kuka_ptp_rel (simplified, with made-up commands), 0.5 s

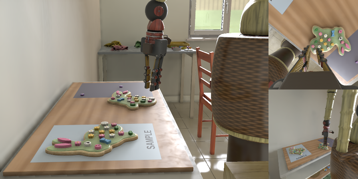R joints -12 10 50 108 -16 7 -41, 422 76 97, 7 -2 -100, 93 -36 8, 23. Torso joints 368. Base. Camera 118 1092 353, 33 -91 -25, -94 -34 -1

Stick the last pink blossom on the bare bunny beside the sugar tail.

PTP_REL {A1 1.00, A2 -7.10, A3 -8.99, A4 8.89, A5 11.94, A6 9.06, A7 -12.91}
GRIP(86.7)
